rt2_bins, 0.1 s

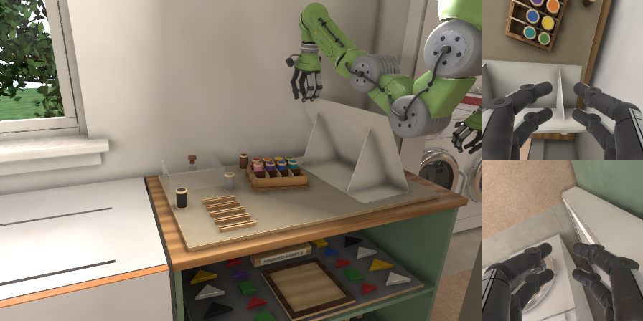R 709 -52 81, 22 20 -96, -27 95 14, 24, tips 18 -20 147, 18 20 147, -18 20 147, -18 -20 147. L 465 552 286, 9 4 -99, 70 71 10, 24, tips 18 20 147, 18 -20 146, -18 -20 147, -18 20 146. Base. Camera -746 435 494, 90 26 -35, 28 -96 1

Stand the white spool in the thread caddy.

0 128 128 128 128 128 128 208 128 128 128 128 128 128 128 128 128 128 128 128 142 118 132 127 127 138 206 128 128 128 128 128 128 128 128 128 128 128 128 128 128 128
